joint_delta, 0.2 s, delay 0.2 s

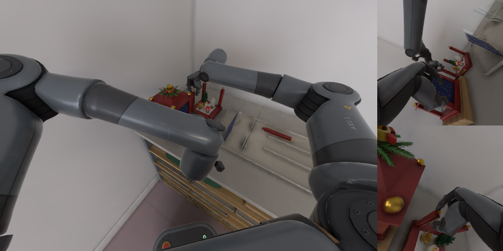R joints 76 59 -70 88 74 -51 22, 724 -156 146, 9 -3 -100, 87 48 6, 14, tips 17 25 124, 25 68 125, 6 44 75, -13 40 66. L joints 103 30 -86 123 -149 97 -98, 457 -85 146, 61 21 -76, -74 48 -46, 17, tips 17 -23 124, 25 -69 125, 6 -44 75, -13 -40 67. Torso joints 541. Base. Camera 129 -15 516, 68 -13 -72, -18 -98 0

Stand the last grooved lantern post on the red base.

R531509504501526474498499t500501500i500499500m500500500r500500500 L499499499500499500501499t500500499i500500500m500500500r500501500 T501 B500500500
